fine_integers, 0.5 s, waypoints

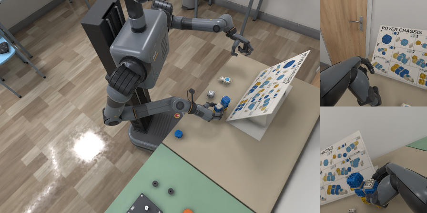R 440 -55 72, 56 68 -47, 77 -64 0, 32, tips 17 21 124, 26 70 125, 6 70 124, -14 43 57. L 501 302 115, 18 -65 -74, -97 -25 -1, 22, tips 17 -20 108, 26 -73 109, 6 -44 75, -13 -40 66. Base. Camera 404 -598 1003, -25 44 -86, 94 32 -11
44020,-5509,7195,-21460,-10137,-12900,3239,1709,2110,12368,2562,7001,12464,560,6997,12446,-1357,4302,5671,50139,30174,11486,20459,-15840,7967,2192,1716,-1995,10792,2634,-7271,10885,560,-4402,7494,-1313,-4042,6637,0,0,0

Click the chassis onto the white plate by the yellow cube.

44062,-5486,6521,-21548,-10020,-12849,1857,2066,5528,11244,2466,5246,11974,560,5265,11846,-1349,4312,5674,50110,30082,11468,20458,-15837,7964,2210,1719,-1915,10841,2655,-7274,10881,560,-4404,7505,-1315,-4041,6647,0,-4,0
